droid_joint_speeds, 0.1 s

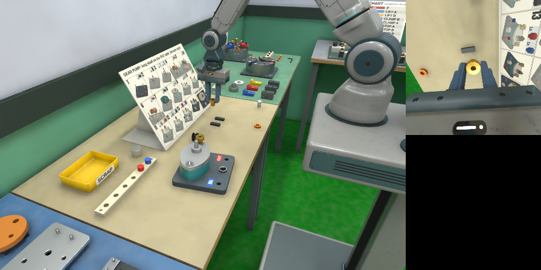R joints 14 39 5 110 -7 31 -90, 536 -80 114, 1 0 -100, 100 -6 1, 26. Torso joints 615. Base. Camera 177 831 550, 34 -78 -52, -92 -40 0

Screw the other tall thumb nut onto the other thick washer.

[-0.17, -0.16, 0.43, 0.24, -0.35, 0.02, -0.65, 0.84, 0.000, 0.000, 0.000, 0.00]
